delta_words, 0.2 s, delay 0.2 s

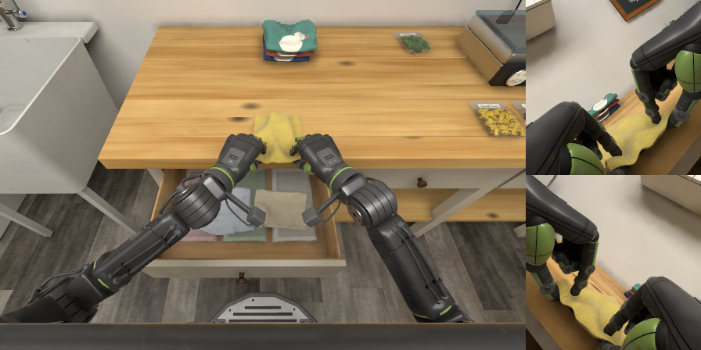R 77 469 366, -30 77 56, -37 -63 68, 1, tips 15 33 124, 16 54 126, 7 44 74, -10 40 67, -22 39 59. L -6 467 366, 30 77 57, -35 64 -68, 3, tips 15 -32 124, 16 -58 126, 6 -43 74, -10 -40 66, -21 -39 60. Base. Head 0 56. Camera 1327, 0 83 55, 100 0 0

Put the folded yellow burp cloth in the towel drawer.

R right 1 down 1 near 1 tipaway 0 close 1t500508499i500495499r500499499l500500500 L left 1 down 1 near 1 close 3t500493500i501508499m500500500r500500500l500500500 E500500
